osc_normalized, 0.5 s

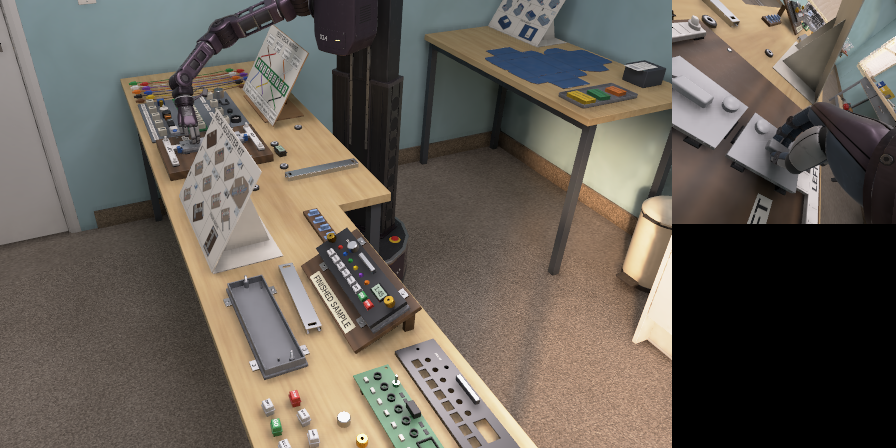R 541 -266 821, 1 1 -100, 56 83 1, 9, tips 12 27 104, 21 48 105, 6 49 105, -9 34 49, -18 31 45. Base. Camera 1732 1240 1707, -66 -50 -55, -60 80 0

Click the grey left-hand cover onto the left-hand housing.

[0.031, -0.005, 0.092, 0.000, -0.007, -0.008, 1.00, -0.007, -0.035, 0.015, 0.006, 0.025, 0.015, 0.000, 0.000, 0.000, 0.000, 0.000, 0.000, 0.000, 0.000, 0.000, 0.000, 0.000, 0.000]
